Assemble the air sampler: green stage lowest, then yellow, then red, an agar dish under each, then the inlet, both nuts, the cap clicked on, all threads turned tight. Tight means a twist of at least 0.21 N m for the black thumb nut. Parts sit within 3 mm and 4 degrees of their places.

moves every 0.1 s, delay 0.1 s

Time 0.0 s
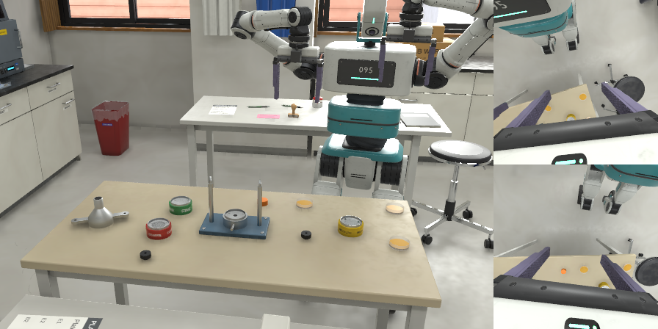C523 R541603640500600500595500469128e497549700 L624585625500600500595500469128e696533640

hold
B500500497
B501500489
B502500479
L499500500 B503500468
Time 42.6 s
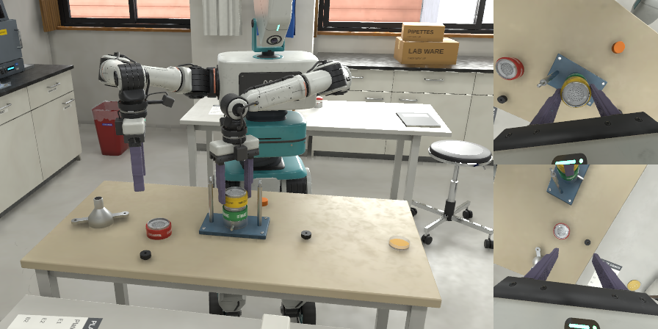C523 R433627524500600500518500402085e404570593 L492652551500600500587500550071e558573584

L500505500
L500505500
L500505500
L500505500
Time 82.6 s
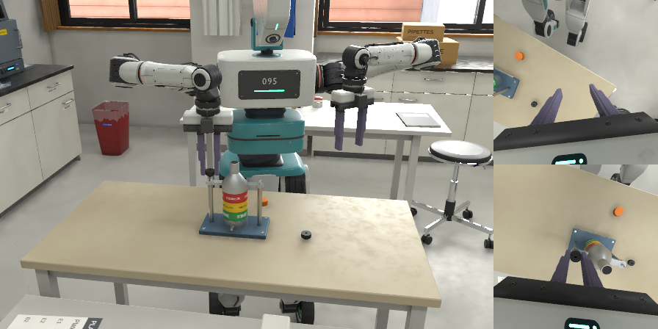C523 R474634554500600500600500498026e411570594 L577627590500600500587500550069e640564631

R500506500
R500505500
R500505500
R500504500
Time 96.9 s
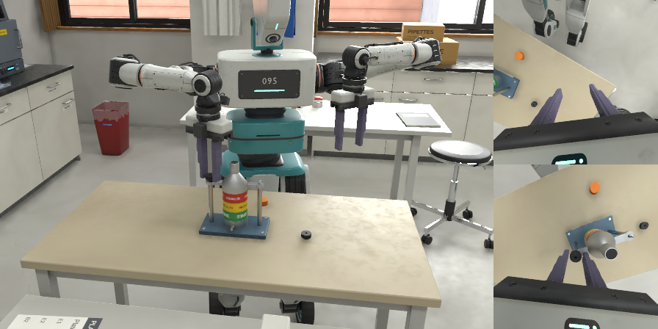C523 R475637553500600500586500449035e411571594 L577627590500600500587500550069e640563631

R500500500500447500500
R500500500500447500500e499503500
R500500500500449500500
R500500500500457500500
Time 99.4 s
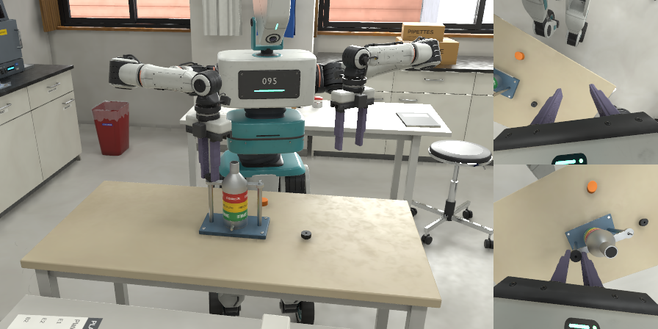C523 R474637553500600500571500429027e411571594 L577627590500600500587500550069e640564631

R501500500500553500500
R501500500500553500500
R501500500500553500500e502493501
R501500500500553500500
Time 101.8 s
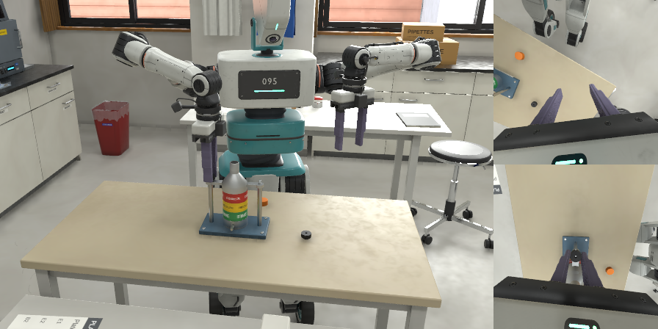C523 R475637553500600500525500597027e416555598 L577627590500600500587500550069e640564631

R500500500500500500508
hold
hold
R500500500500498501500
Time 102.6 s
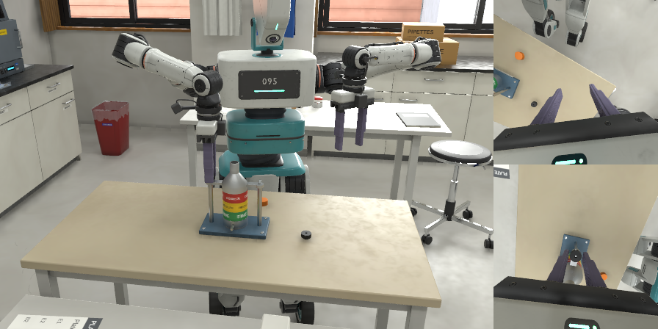C523 R475637554500600500499500600035e416556597 L577627590500600500587500550069e640564631

R500501500500448500500e498506498
R500500500500447500500
R500500500500447500500
R500500500500447500500
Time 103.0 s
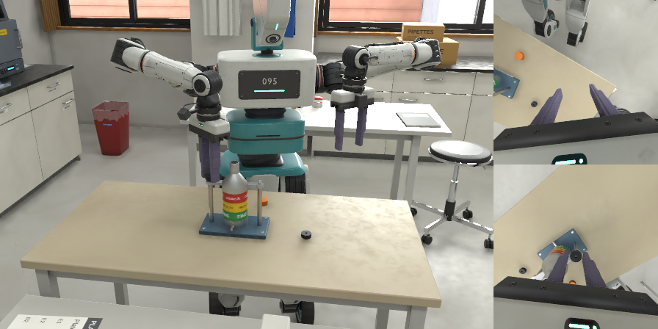C523 R475637554500600500429500571035e414559597 L577627590500600500587500550069e640564631

R500500500500447500500
R500500500500447500500e498505499
R500500500500447500500
R500500500500447500500
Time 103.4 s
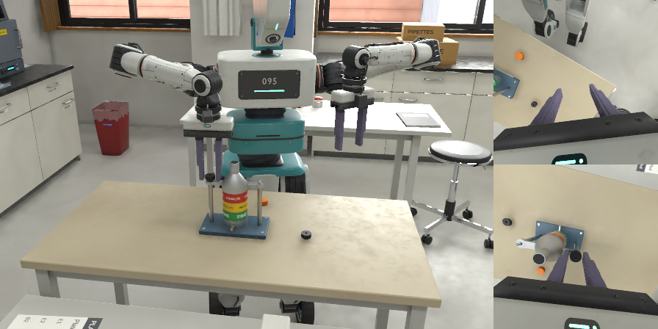C523 R474637554500600500400500499035e413563596 L577627590500600500587500550069e640564631

R500500500500447500500
R500500500500447500500
R500500500500447500500e499504499
R500501500500447500500
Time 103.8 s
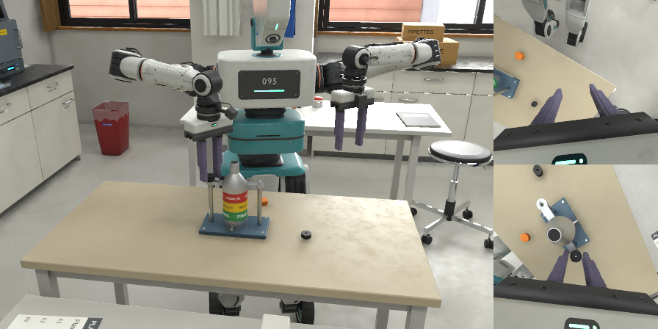C523 R475637554500600500431500428035e412566595 L577627590500600500587500550069e640564631

R500500500500447500500
R500500500501447500500
R500500500501447500500e499504499
R500500500500448500500
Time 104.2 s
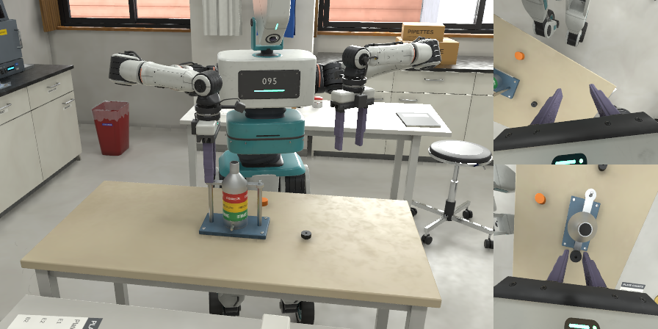C523 R474637554500600500504500400035e411569594 L577627590500600500587500550069e640564631

R500500500500448500500
R500500500500447500500
R500500500500447500500e500503499
R500500500500447500500
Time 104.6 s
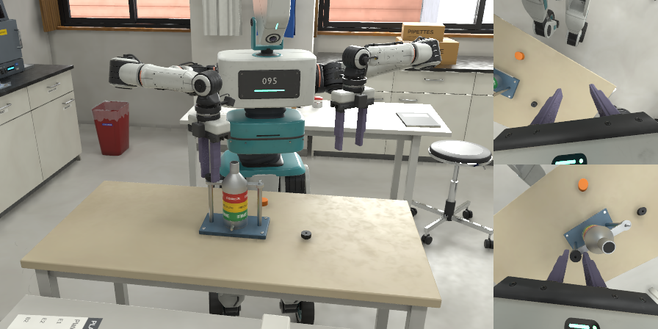C523 R475637554500600500574500433035e411571594 L577627590500600500587500550069e640563631

R500500500500447500500
R500501500500447500500
R500500500500447500500e501502499
R500500500500449500500
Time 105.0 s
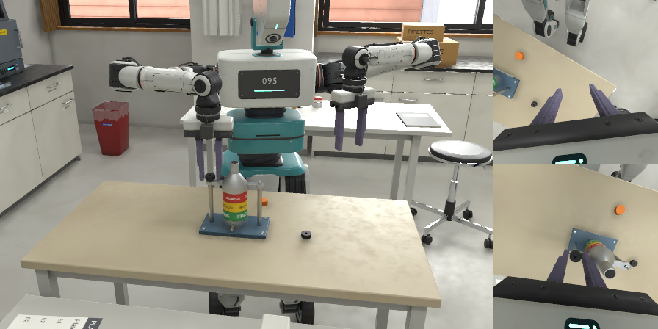C523 R475637553500600500600500506035e411573593 L577627590500600500587500550069e640563631

R500500500500457500500
R500500500500468501500
R500500500500482500500
R500500500500494500500
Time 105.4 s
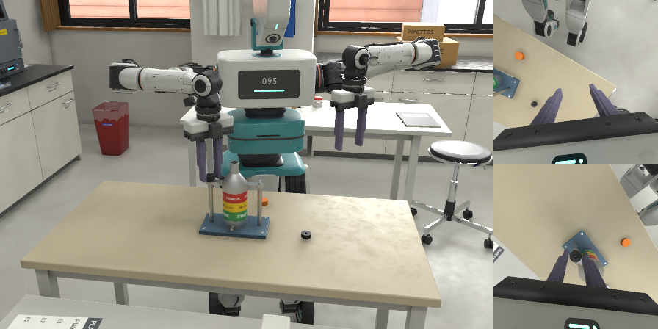C523 R475637554500600500581500559035e411574593 L577627590500600500587500550069e640564631

hold
R500500500500501500478
hold
R500500500500500500500
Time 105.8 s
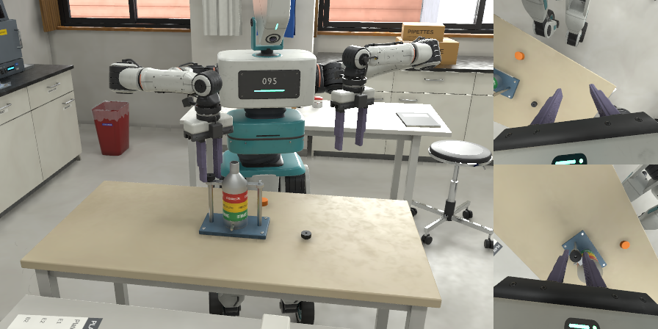C523 R475637554500600500580500561035e411575593 L577627590500600500587500550069e640564631

hold
R500500500500502500500
R500500500500512500500
R500500500500525500500
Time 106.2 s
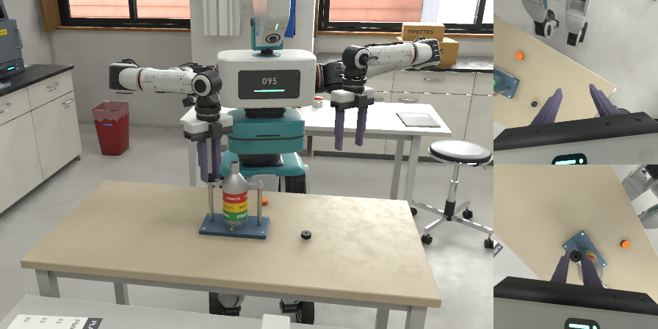C523 R474637553500600500582500558026e411575593 L577627590500600500587500550069e640564631

R500500500500538500500e501494501
R500500500500548500500
R500500500500552500500
R500500500500553500500
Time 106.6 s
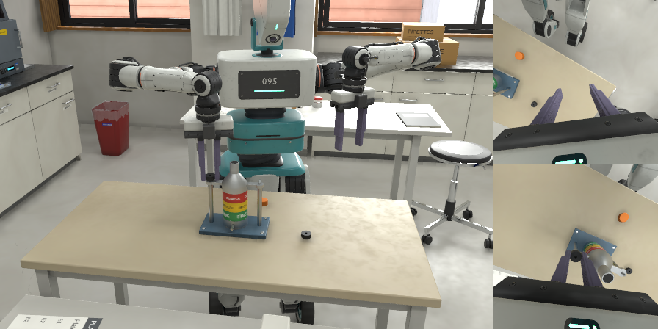C523 R474637553500600500600500501026e411573593 L577627590500600500587500550069e640564631

R500500500500553500500e501493501
R500500500500553500500
R500500500500553500500
R500500500500553500500
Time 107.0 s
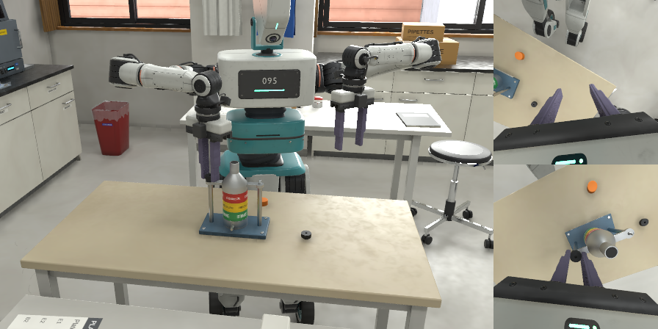C523 R474637553500600500571500429026e411571594 L577627590500600500587500550069e640563631

R500500500500553500500e502493501
R500500500500553500500
R500500500500553500500
R500500500500553500500
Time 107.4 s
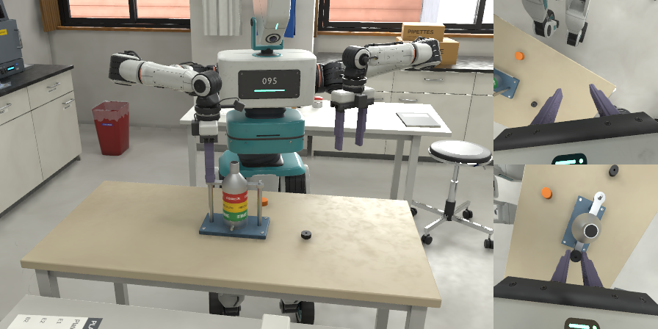C523 R474637554500600500499500400026e411569594 L577627590500600500587500550069e640563631

R500500500500553500500e502493501
R500500500500553500500
R500500500500553500500
R500500500500553500500
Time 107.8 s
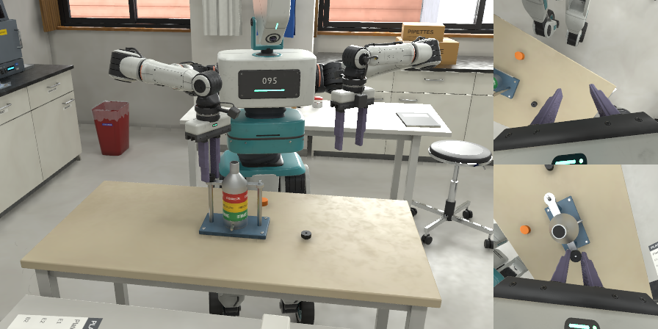C523 R474637554500600500428500431026e412566595 L577627590500600500587500550069e640563631

R500500500500553500500e503492502
R500500500500553500500
R500500500500553500500
R500500500500553500500
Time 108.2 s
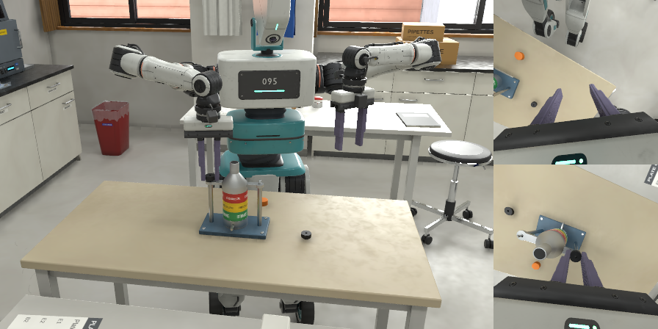C523 R474637554500600500400500504026e412564596 L577627590500600500587500550069e640564631

R500500500500553500500e503490502
R500500500500553500500
R500500500500553500500
R500500500500553500500
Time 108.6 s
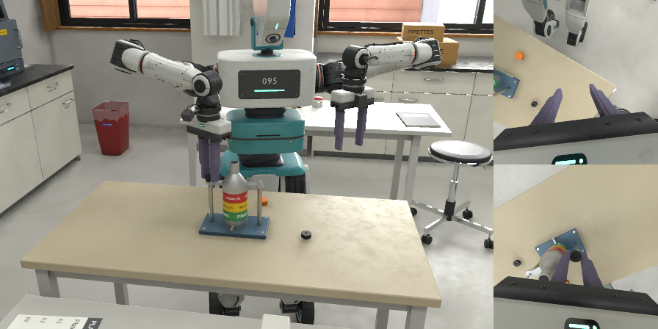C523 R474637554500600500433500574026e414560596 L577627590500600500587500550069e640563631

R500500500500553500500
R500500500500551500500e504490503
R500500500500543500500
R500500500500532500500
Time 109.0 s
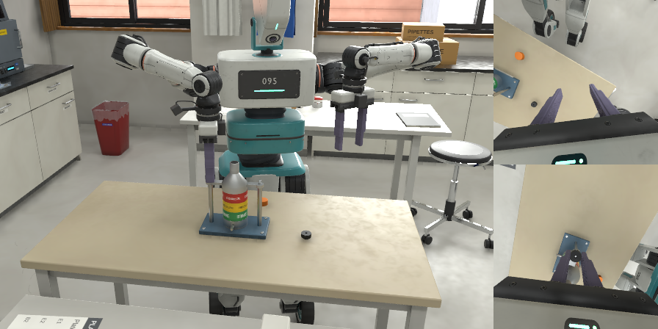C523 R475637554500600500503500600026e415557597 L577627590500600500587500550069e640564631

R500500500500518500500
hold
hold
R500500500500500500510
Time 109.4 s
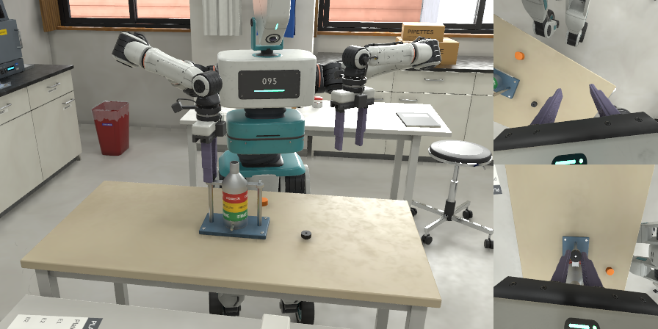C523 R475637554500600500525500597026e416555598 L577627590500600500587500550069e640564631

R500500500500500500509
hold
hold
R500500500500498500500
R500500500500487500500
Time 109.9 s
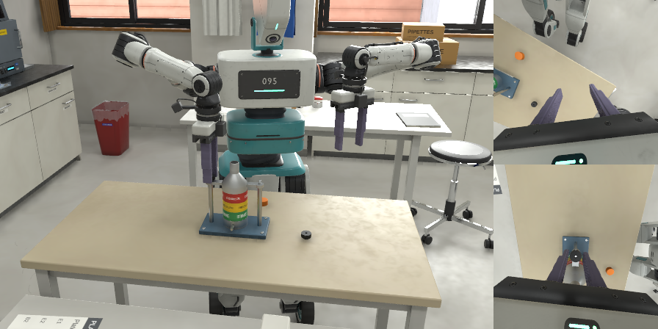C523 R475637554500600500525500597035e416555598 L577627590500600500587500550069e640564631

R500500500500474500500
R500500500500461500500
R500500500500451500500
R500500500500446500500e498506498
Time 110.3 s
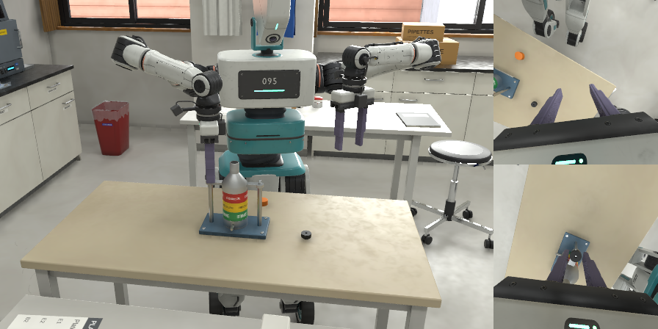C523 R475637554500600500480500598035e415558597 L577627590500600500587500550069e640564631

R500500500500445500500
R500500500500445500500
R500501500500445500500
R500500500500445500500
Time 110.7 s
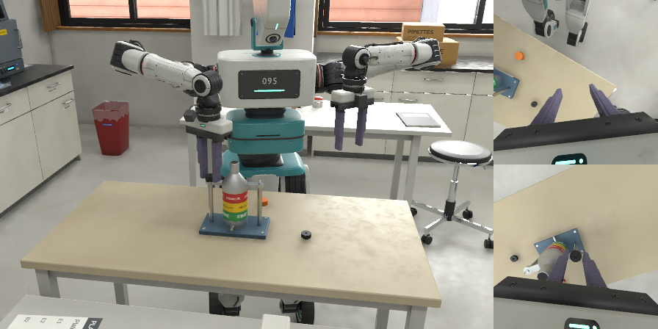C523 R475637554500600500414500552035e414561596 L577627590500600500587500550069e640564631

R500500500500445500500e498505499
R500500500500446500500
R500500500500446500500
R500500500500445500500
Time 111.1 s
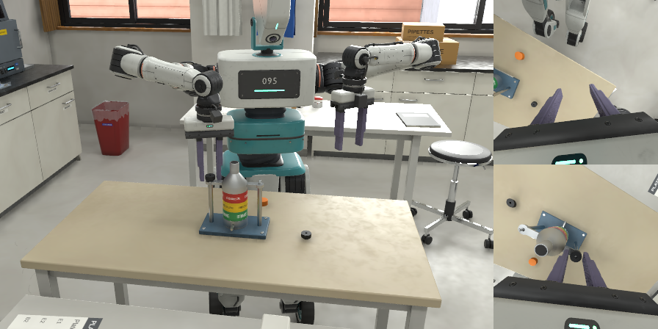C523 R475637554499600500404499473035e413564595 L577627590500600500587500550069e640563631

R500500500500445500500e499505499
R500500500500445500500
R500500500500445500500
R500500500501446500500
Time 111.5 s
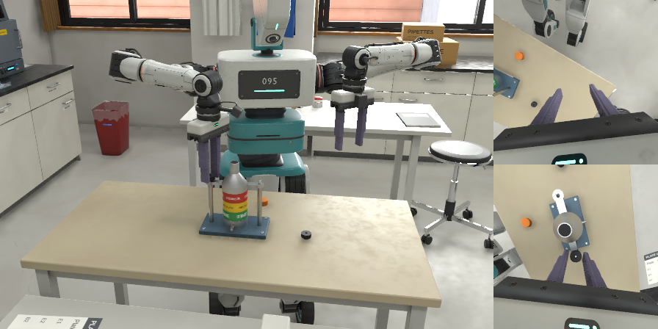C523 R475637553500600499455499411035e412567595 L577627590500600500587500550069e640564631

R500500500501446500500e499504499
R500500500500445500500
R500500500500445500500
R500501500500445500500
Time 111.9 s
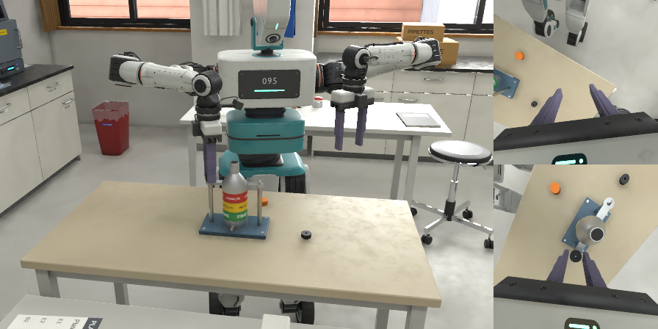C523 R475637554500600500535500406035e411569594 L577627590500600500587500550069e640563631

R500500500500447500500e500503499
R500500500500456500500
R500500500500467500500
R500500500500482500500
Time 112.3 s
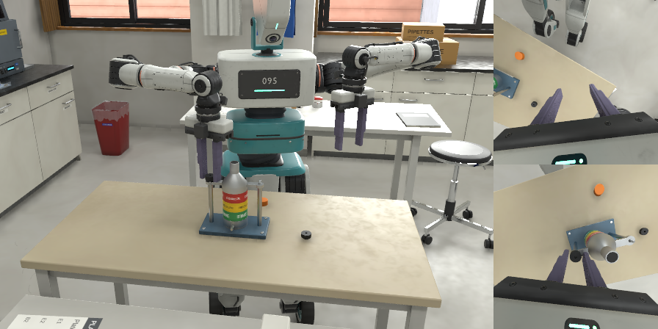C523 R475637554500600500588500452035e411571594 L577627590500600500587500550069e640563631

R500500500500494500500
hold
R500500500500500500478
hold
hold
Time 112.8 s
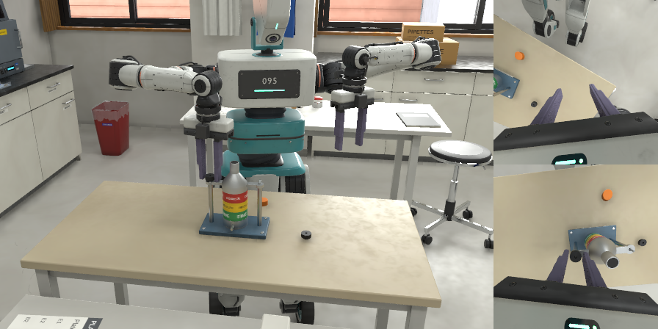C523 R475637554500600500592500462035e411572594 L577627590500600500587500550069e640563631

hold
hold
hold
R500500500500502500500
R500500500500513500500
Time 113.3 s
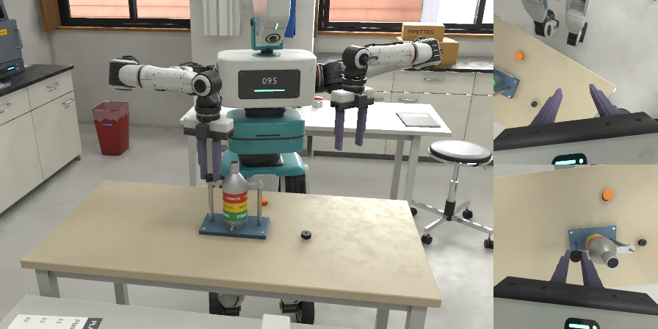C523 R474637554500600500592500462027e411572594 L577627590500600500587500550069e640563631

R500500500500526500500
R500500500500539500500e502493501
R500500500500549500500
R500500500500554500500
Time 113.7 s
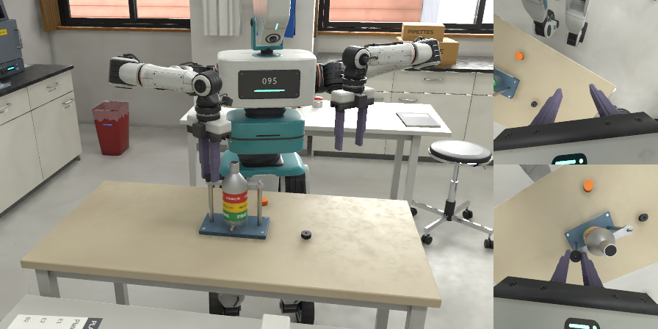C523 R475637554500600500566500425027e411571594 L577627590500600500587500550069e640564631

R500500500500555500500
R500500500500555500500
R500500500500555500500e502492501
R500500500500555500500
